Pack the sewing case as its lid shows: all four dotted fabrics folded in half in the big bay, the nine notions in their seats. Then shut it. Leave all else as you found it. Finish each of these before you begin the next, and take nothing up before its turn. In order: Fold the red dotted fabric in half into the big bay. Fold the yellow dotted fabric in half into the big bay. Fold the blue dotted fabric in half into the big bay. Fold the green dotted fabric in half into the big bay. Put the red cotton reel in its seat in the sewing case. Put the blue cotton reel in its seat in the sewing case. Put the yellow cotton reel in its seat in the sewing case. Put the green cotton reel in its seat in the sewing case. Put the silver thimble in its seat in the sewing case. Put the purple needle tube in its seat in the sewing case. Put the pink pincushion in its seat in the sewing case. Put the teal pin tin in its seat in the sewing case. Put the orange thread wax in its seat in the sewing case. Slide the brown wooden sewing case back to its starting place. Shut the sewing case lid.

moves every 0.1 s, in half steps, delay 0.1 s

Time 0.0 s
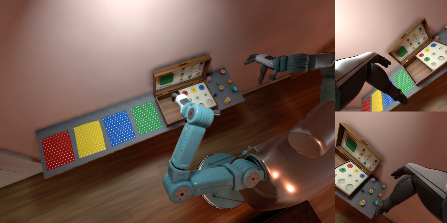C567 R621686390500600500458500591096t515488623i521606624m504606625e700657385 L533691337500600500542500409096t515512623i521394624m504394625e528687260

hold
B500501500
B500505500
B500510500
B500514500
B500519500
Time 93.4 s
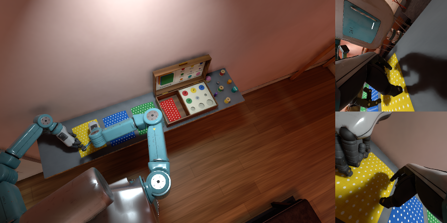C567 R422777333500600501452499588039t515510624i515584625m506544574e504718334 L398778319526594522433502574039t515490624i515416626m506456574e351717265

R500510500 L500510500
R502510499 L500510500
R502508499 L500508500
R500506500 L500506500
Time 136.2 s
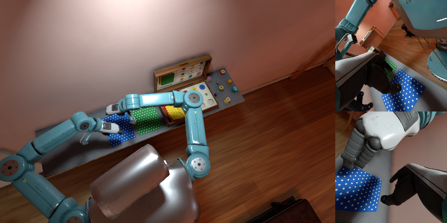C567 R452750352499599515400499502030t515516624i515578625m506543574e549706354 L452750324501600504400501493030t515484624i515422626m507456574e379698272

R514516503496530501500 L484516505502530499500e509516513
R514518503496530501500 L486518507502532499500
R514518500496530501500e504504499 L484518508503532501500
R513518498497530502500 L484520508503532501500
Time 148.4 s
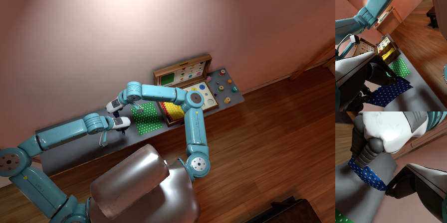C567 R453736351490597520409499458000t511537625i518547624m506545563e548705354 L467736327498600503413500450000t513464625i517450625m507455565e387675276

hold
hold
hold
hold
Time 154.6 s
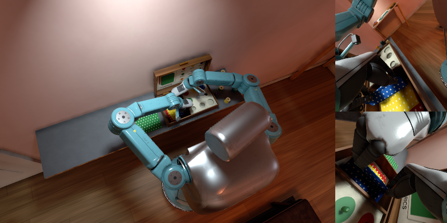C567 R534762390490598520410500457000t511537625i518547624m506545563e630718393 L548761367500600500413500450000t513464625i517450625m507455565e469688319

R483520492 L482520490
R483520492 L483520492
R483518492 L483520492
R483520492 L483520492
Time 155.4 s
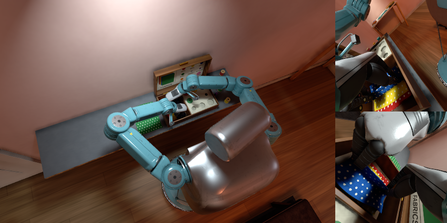C567 R526771387490598520410500457000t511537625i518547624m506545563e622723391 L540770363500600500413500450000t513464625i517450625m507455565e464693315

R486516493 L486516493
R491512494 L489512495
R496506498
hold
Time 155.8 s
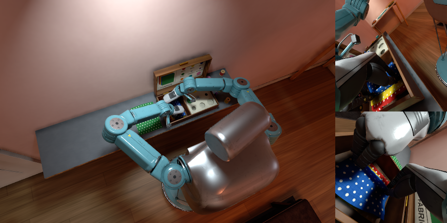C567 R523774385490598520410500457000t511537625i518547624m506545563e620725390 L537773362500600500413500450000t513464625i517450625m507455565e463694313

L500500500
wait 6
Rt506516495i502490496m500500501 Lt503491497i501507498m500501501
Rt505506498i500501500m500499505 Lt503498498i500498500m500501504
Rt504495499i497516502m500498508 Lt502506499i498488501m500500506
Rt504491499i497520502m500500506 Lt502508499i498484500m500500506
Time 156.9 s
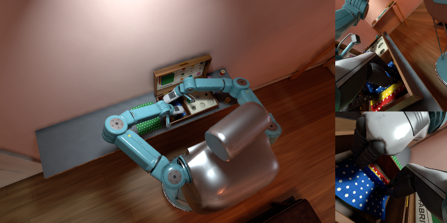C567 R523774386490598520410500457000t512536624i518551625m506543568e620725390 L537773362500600500413500450000t514464624i516447625m507456569e463694313

Rt504490500i496521500m500500506 Lt501509500i499486500m500500505
Rt501494500i499508499m500499503 Lt500505500i499493500m500500502
Rm500500502 Lm500500502
Ri500498500m500500501
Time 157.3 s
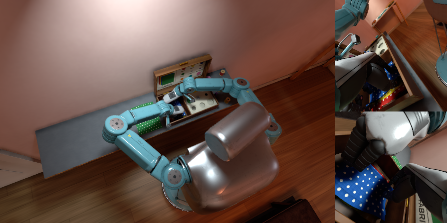C567 R523774386490598520410500457013t515527624i515567625m506543573e620725390 L537773362500600500413500450013t515472624i515434626m507456574e463694313

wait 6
R500496500t500494501i500506500 L500496500t500505500i500495500
R500490500t500488501i500512500 L500490500t500511500i500489500
R501480502t500489500 L500478500t500511500i500489500
R501470502 L500470500
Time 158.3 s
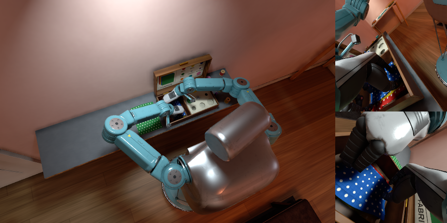C567 R523772386490598520410500457025t515519625i515575626m506543574e620724390 L537772362500600500413500450023t515479624i515426626m507456574e463693313

R500458500 L500460500e500472493
R500450500 L500450500
R500440500 L500438500
R499432498 L499432498
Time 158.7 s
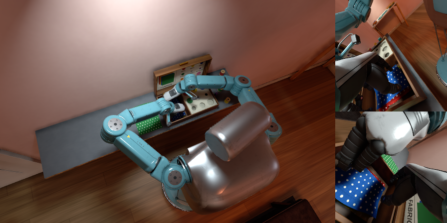C567 R523763386490597520410500457031t515515624i515578626m506543574e620718391 L537762362500600500413500450031t515484624i515422626m507456574e462687310

R494430492 L494430492
R491434487e487460506 L491436487
R490446485 L490448485
R492462488 L492462488e495480482
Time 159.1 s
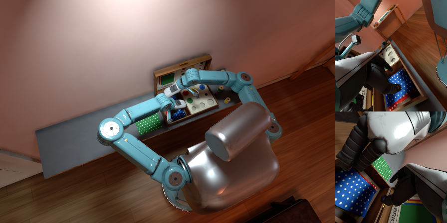C567 R522749384490597520410500457031t515515624i515578626m506543574e618711392 L536749360500600500413500450031t515484624i515422626m507456574e460682305

R496480493 L497480492
hold
hold
R500502500
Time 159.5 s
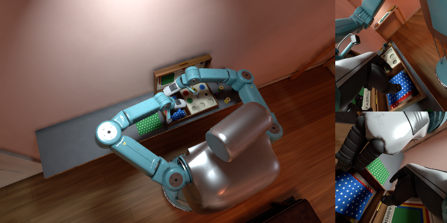C567 R522745382490598520410500457031t515515624i515578626m506543574e617709392 L536745358500600500413500450031t515484624i515422626m507456574e460681303

hold
R496500498500502500500 L493500497500504500500
R489500498500510500500 L478500493501510502500
R480500494497518499500 L461500485503518501500
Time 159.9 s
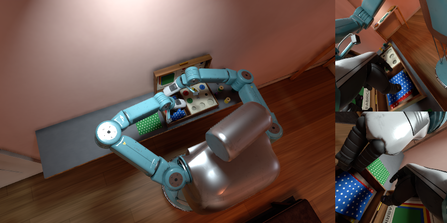C567 R521746382491598520409500458031t515515624i515578626m506543574e616709392 L535745358500600500412500452031t515484624i515422626m507456574e459682302

R472500490497526499500 L448502479503526501500
R469500489497532499500 L441504476503530501500
R472500490494532499500 L440504478501532502500
R475500490494532499500 L442502481501532502500
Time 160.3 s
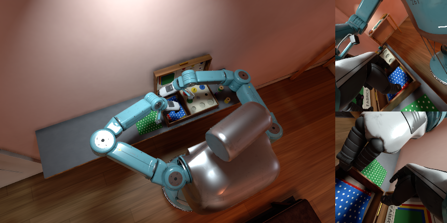C567 R515746380495598519403500477031t515515624i515578626m506543574e610708390 L524745354500600502405501469031t515484624i515422626m507456574e454689293

R476502489496532501500 L446504483503532501500
R478504488496532501500 L447506485503532501500
R481506489496532501500 L445506486503532501500e495506484
R481506489496532501500 L447506489503532501500
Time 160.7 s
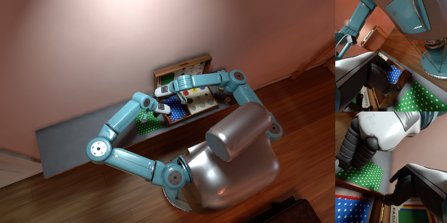C567 R511746378500599516400500500031t515515624i515578626m506543574e604708388 L512746350501600504400501492031t515484624i515422626m507456574e452692288

R482508488496532501500 L450508490503530501500
R485508488497532502500e475496488 L453510490503530501500
R487512487497532502500e475498488 L455510494503532501500
R490512488496532501500 L457512497503532501500
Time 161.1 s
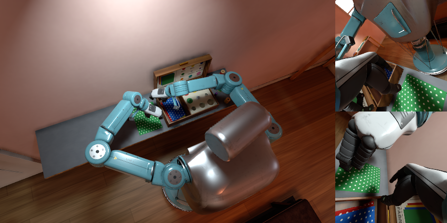C567 R507748375502599513403499523031t515515624i515578626m506543574e599708386 L502748348502600506401501514031t515484624i515422626m507456574e451694287

R490516488496532501500 L458516499503532501500
R491516487497532502500e477502487 L461516499502532499500
R493516486497532502500e478490488 L464518500502532499500
R495516489497532502500e480488487 L466518503503530501500
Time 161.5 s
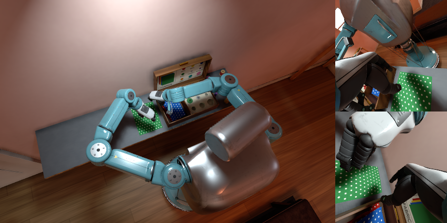C567 R505751372504600509411499545031t515515624i515578626m506543574e594708383 L493751348505600507407502537031t515484624i515422626m507456574e452697290

R496520486497532502500e478500485 L467520505503530501500
R497524485495532503500e480510484 L468522507502532499500
R498526487496532505500 L471526507502532499500
R500526488498534504500 L476528511502532499500
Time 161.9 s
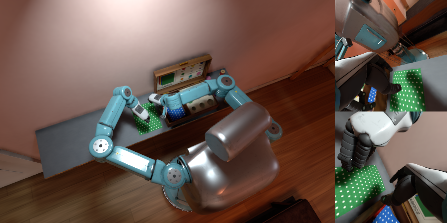C567 R505756370503600505424499565031t515515624i515578626m506543574e590709380 L486755349508599508418502557031t515484624i515422626m507456574e453698295

R502528484498534504500 L478528514502534499500
R502530484498536504500 L479530516502536499500
R505534485498538504500 L481532518502538499500
R505536485498534504500 L484536515502532499500
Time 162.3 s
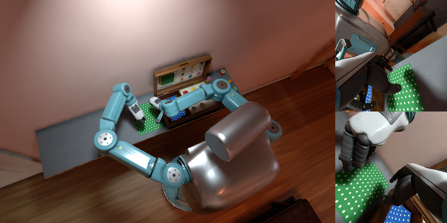C567 R505762367501600502443499582031t515515624i515578626m506543574e585714375 L482762352511599507435502576031t515484624i515422626m507456574e457702303

R503536491498524504500 L489536512502524499500e515510526
R501536494498514501500 L494538506502514499500
R501538497 L498538504
R499540498 L498540501501500502500
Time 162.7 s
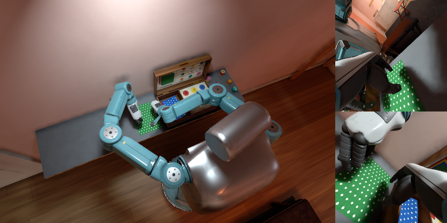C567 R505769365499600501457499590031t515515624i515578626m506543574e583719372 L480769354513599506448502585031t515484624i515422626m507456574e459705307

R500538500e504530492 L500538500
R500532500e504532492 L500534500
R501526502 L500528500
R500520500 L500520500
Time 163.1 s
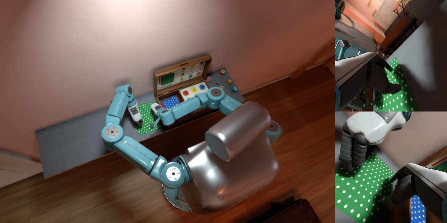C567 R505777365500600501457499590031t515515624i515578626m506543574e584725371 L480777354513599506447501585031t515484624i515422626m507456574e460709308

R500516500 L500514500
R500510500e503518493 L500510500
R500506500e504520492 L500506500
Re504516495
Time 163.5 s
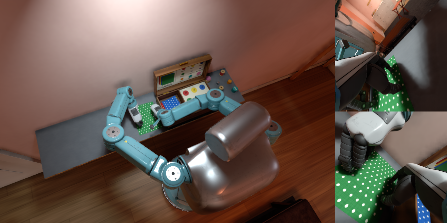C567 R505779365499600501456499590031t515515624i515578626m506543574e585728370 L480779354512599506447501585031t515484624i515422626m507456574e460710309

hold
hold
hold
R502506499t500505501i500495500 L501506497t500495500i500505500
R504506495 L502506496
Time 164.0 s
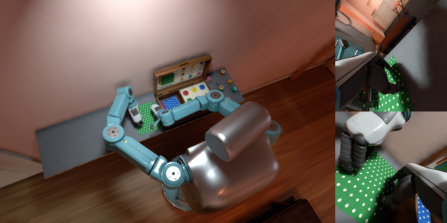C567 R505779365499600501456499590031t515515624i515578626m506543574e585728370 L480779354512599507447501585031t515484624i515422626m507456574e460710308

R504506492t500505500i500495500 L503506493i500506500
R503508493t500505500i500494500 L504506492t501495500i501506500
R503508493t500505500i500494500 L504506492t501495500i501506500
R503506493i500494500 L503506493i500506500
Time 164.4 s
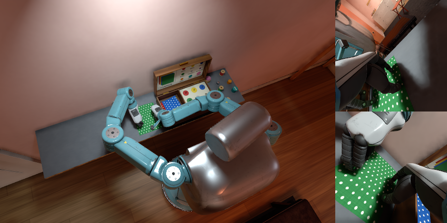C567 R506779363499600501456499590023t515520624i515573626m506543574e585729369 L481779353512599507447501585026t514482624i515427626m507456574e460709307

R504508492t501505500i500493500 L502506492t501495500i500506500
R504508492t500505500i500493500 L502506492i500506500
R504508492t500504500i500492499 L502506492t501495500i501506500
R504508492t501505500i501490499 L502506492t501495500i501507500
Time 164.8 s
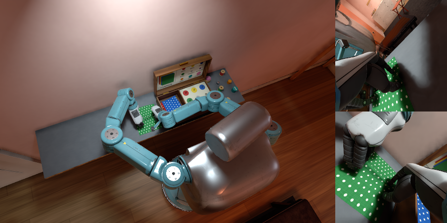C567 R506779362499600501457498590014t515527625i515567626m506543574e585729369 L481779351512599507447501585019t515478625i515434626m507456574e459709306

R504508492t500505500i500497499 L502506492t501494500i501507500
R503508493t500504500 L502506492t500494500i501507500
R503506493t500504500 L500506493t500494500i501507500
R503506493t500504500 L499506491t500494500i501507500
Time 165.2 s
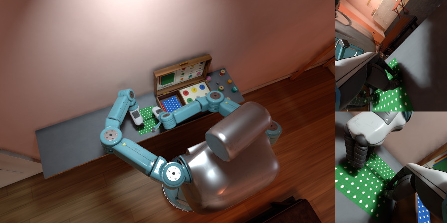C567 R507779360499600501456499590005t515533624i515563625m506543574e585730369 L482779350513599507447501585009t515472625i516441626m507456574e458709305

R502506496t500503500 Lt500494500i501508499
Rt500503500 Lt500494500i501508498
Rt500503500 Lt500494500i501507498
Rt501504500 Lt502492500
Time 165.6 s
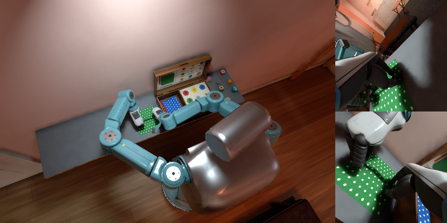C567 R507779360499600501456499590002t514537624i515564625m506543574e585730369 L482779349512599507447501585000t514468625i517450625m507456574e458709304

Rt501504500 Lt501491499
Rt501505500 Lt501490499
Rt501501500i500499500 Lt502489498
Rt501509497i501491498m500500499 Lt502489498
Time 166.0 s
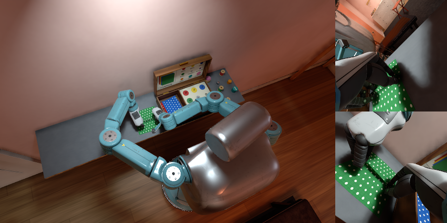C567 R508779359499600501456499590000t514538625i515563625m506543574e585730369 L482779349512599507447500585000t513465626i517450625m507456574e458709304

Rt502515494i502485495m500500497 Lt502490497
Rt503522490i504480492 Lt503483494i502513495m500501498
R501502502t503520491i503482492m500500497 L502504499t504475490i504521491m500500497
R501500502m500500497 Lt505471488i505525488m500500497
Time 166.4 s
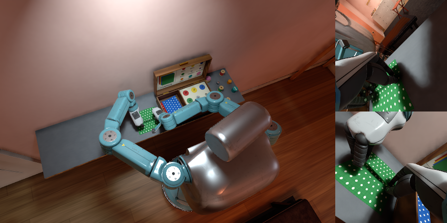C567 R508779359499600501456499590000t515543623i517557624m506543571e585730369 L482779349512599507447501585000t513463626i517449626m507456573e458709304

Rm500500497 Lm500500497
Rm500500497 Lm500500497
Rm500500497 Lm500500497
Rm500500497 Lm500500497
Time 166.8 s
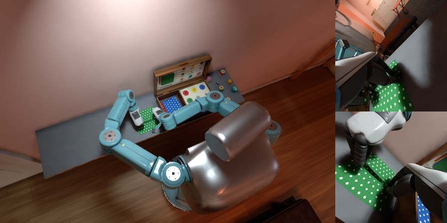C567 R508779360499600501456499590000t515543623i516557624m506544568e585730369 L482779349512599507447501585000t513463626i517449625m507456569e458709304

Rm500500497 Lm500500497
Rm500500497 Lm500500497
Rm500501498 Lm500500497
Rm500501498
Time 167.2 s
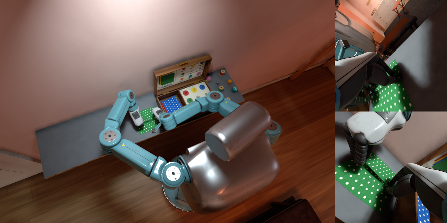C567 R508779360499600501456499590000t515543623i516557624m507544564e585730369 L482779349512599507447501585000t513463626i517449625m507456565e458709304

R500500500t503518492i503484493 L502502499t504472489i504523490m500499498
R500494500t502516493i502486494 L502496499t504474490i504520491e501492504
R500488500t502514494i502488495 L500490500t504475491
R500480500t502513495i502489496 L500482500t503475492i503518492
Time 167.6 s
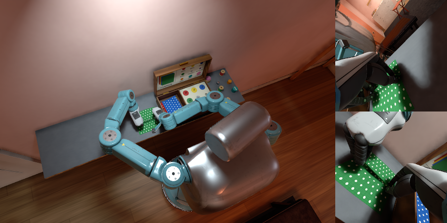C567 R508778360500600501456499590000t515543623i516557624m507545562e585729369 L482778349512599506447501585000t513463626i517449625m507455563e458708304

R500476500t502512495 L499476498t503481495i503514495
R500474500t502511496i502490497 L500472500t503486497i502510497
R500474500 L500472500
R500472500i501491497 L500472500m500500501
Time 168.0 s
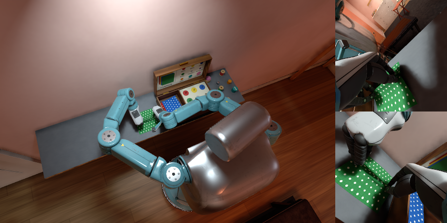C567 R508773360500600501456499590000t515543623i517557624m507545562e585727370 L482773349512599506447501585000t513461626i518447626m507455563e457706303

R500472500 L500472500t502488496i500511496
R500474500t501511496e494476506 L500474500
R500476500e496470508 L500474500m500500501
R498478501e496472508 L500478500
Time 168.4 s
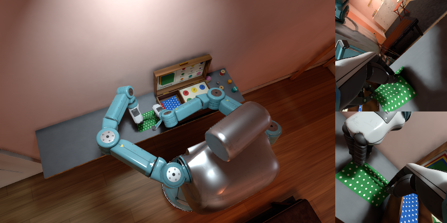C567 R508767360499600501457499590000t515543623i516557624m507545562e584723371 L482767349512599506447501585000t512461626i517447626m507455564e456703302

R500484500e496480505 L500484500t503488497
Re498488504
R500498500
hold
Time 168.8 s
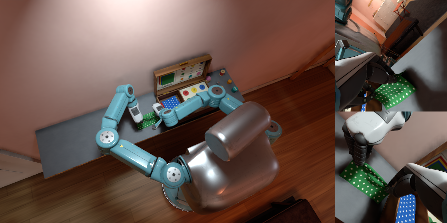C567 R508765360500600501456499590000t515543623i516557624m507545562e583720372 L482765349513599506447501585000t512461626i517447626m507455564e456703302

hold
L500500500
hold
hold
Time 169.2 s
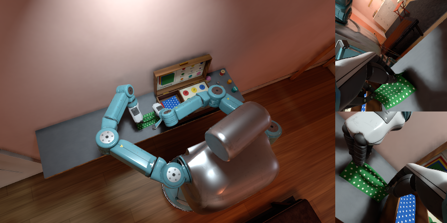C567 R508765360500600501456499590000t515543623i516557624m507545562e583720372 L482765349513599506447501585000t512461626i517447626m507455564e456703302

hold
hold
R500490500 L500490500
R500480500 L500480500
R500470500e496474505 L500468500
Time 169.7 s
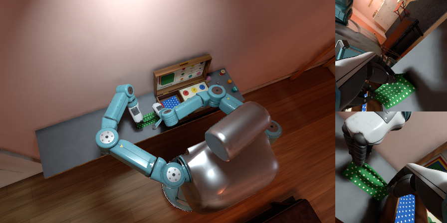C567 R508763360499600501456499590000t515543623i516557624m507545562e583719372 L482763349513599506447501585000t512461626i517447626m507455564e456702302

R500464500499500498500e496458508 L499462498501500502500e499476496
R500460500e496448508 L499458498
R501460502e498450508 L500460500
R501462504499494498500e504458509 L503460498501494502500
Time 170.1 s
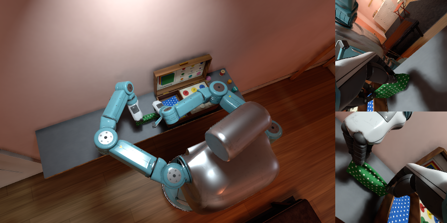C567 R508755360500600501456499590000t515543623i516557624m507545562e582709374 L482755349512599507447500585000t512461626i517447626m507455564e456697301

R498460508499486498500e509456513 L506460494501486502500
R496458512502476499500e515450516 L511458491498476501500
R497460517503468498500e519458518 L515462490497468502500
R496464519502464496500e525470520 L516464492498464501500
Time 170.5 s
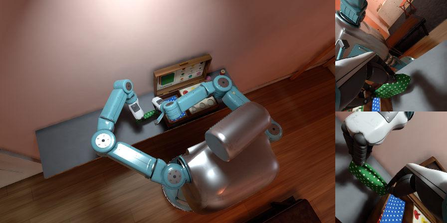C567 R507747362501600502443499582000t515543623i516557624m507545562e585700377 L484746347509599508434500576000t512461626i517447626m507455564e454694297

R498470518502464496500 L518470491498466501500
R500474519502466496500 L520474494498468501500
R503478519503468498500 L527478497497470499500
R506480520503470498500 L529480500497470499500
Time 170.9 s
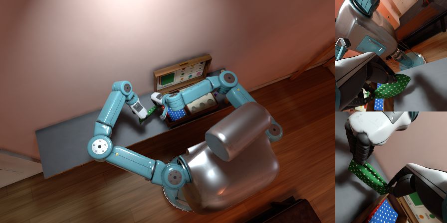C567 R507741366503600504424500565000t515543623i516557624m507545562e591697381 L488741346506599509418500558000t512461626i517447626m507455564e453692291

R510482519503472498500e527502518 L533482502498470501500
R513486520503472498500e529506519 L535486503498472501500
R514492522503470498500 L538490506497472499500
R517492522503470498500 L542492509497470499500
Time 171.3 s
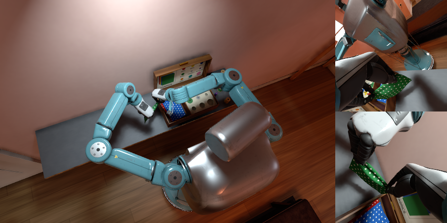C567 R510738370504600508412500547000t515543623i516557624m507545562e597697385 L496737347503600508408500539000t512461626i517447626m507455564e452690289

R520494523503470498500 L545494511498470501500
R523496523503470498500 L549496513498472501500e504484507
R524498525504470499500 L553496515497472499500e506486513
R527498526504470499500 L554498517497472499500e506486513
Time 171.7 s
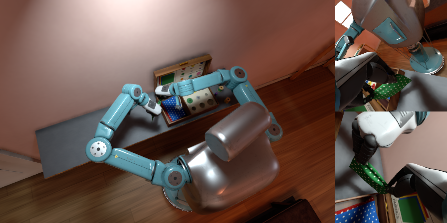C567 R514737375503599512404499527000t515543623i516557624m507545562e605698389 L506736349501600506402500519000t512461626i517447626m507455564e453688291

R528498525503470498500 L555498519497470499500e508492519
R530498523504470499500 L556498520497470499500t504487496i502512496e510490522
R530502523504472499500 L558500519497470499500t504486496i502513496m500500499e511488524
R530500523504472499500 L559500521499472498500t504487496i502512496e514482524
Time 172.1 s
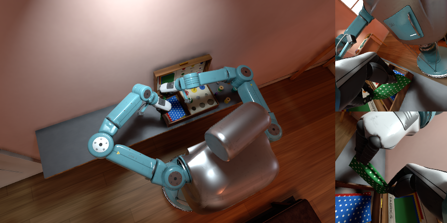C567 R520736380501599515400499508000t515543623i516557624m507545562e611699391 L516736353500600504400500500000t512461626i517448626m507455564e454687294

R532502522504470499500 L560502522499472498500t504486496i502513496e516480528
R532498522504470499500 L559500524499470498500t504484495i502514495m500500499
R532502522504470499500 L557502525497470499500t503483494i501515494
R530502523504470499500 L555500526497472499500t503482494i500517493
